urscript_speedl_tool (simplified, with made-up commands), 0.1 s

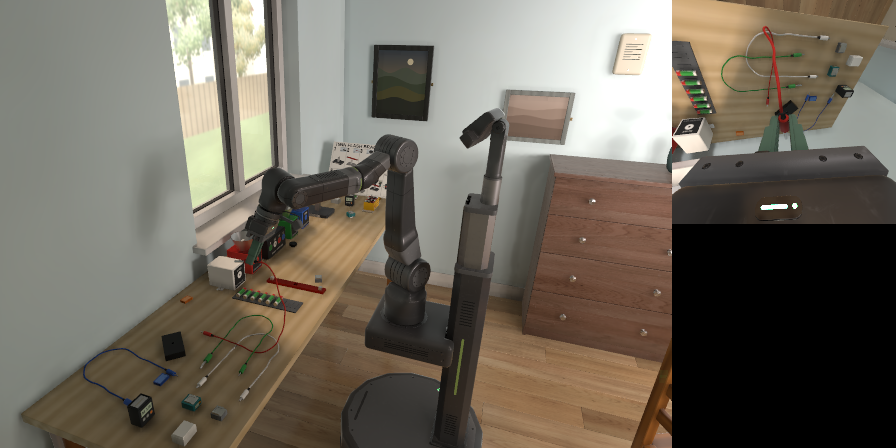R -228 578 1092, -37 92 -14, -16 -21 -96, 14. Base. Camera 870, 0 40 92, 100 -1 0

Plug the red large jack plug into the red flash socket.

speedl(in_tool([-0.066, 0.174, -0.148, -0.23, 0.05, -0.18]), a=5)
rq_move(255)
set_base([0.000, 0.000, 0.00])
